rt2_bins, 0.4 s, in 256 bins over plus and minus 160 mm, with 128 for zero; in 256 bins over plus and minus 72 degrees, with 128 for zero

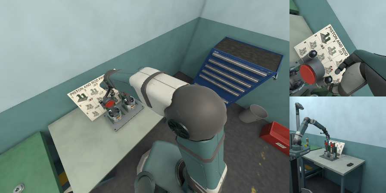R 254 581 329, 16 -2 -99, 12 99 0, 17, tips 15 24 124, 15 69 125, 6 44 74. Base. Head 26 55. Camera 5 205 841, 51 25 -82, 44 -90 0

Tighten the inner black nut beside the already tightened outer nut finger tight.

0 128 128 125 128 128 128 211 128 128 128 128 128 128 128 128 128 128 128 128 128 128
